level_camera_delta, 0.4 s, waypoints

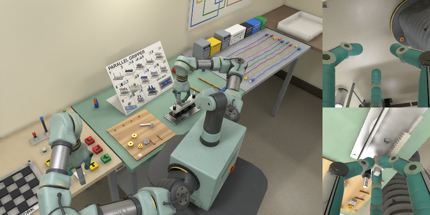R 131 1015 1166, 1 100 -1, 66 -1 -75, 11, tips 0 -12 146, 13 7 146, -12 8 146. L -262 831 562, 0 100 0, 55 0 84, 50, tips 0 33 147, 29 -16 147, -29 -17 146. Base. Camera 1130, 2 67 74, 100 -3 0

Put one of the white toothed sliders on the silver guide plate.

R498512500500501499489t500509495i487493493m514494493 L500500500500500500501t500500500i500500500m500500500 B500500500
